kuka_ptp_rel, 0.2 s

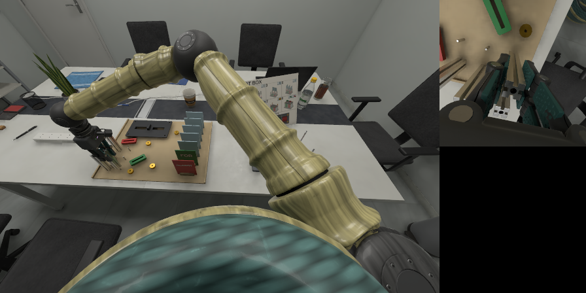R joints 106 -13 65 77 -66 -67 8, 656 363 133, -1 -1 -100, -95 30 0, 21. Torso joints 616. Base. Head -15 51. Camera 124 -20 709, 61 -16 -78, -26 -97 0

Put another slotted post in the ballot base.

PTP_REL {A1 0.61, A2 0.10, A3 0.32, A4 0.18, A5 0.45, A6 -0.33, A7 -0.03}
GRIP(0.0)
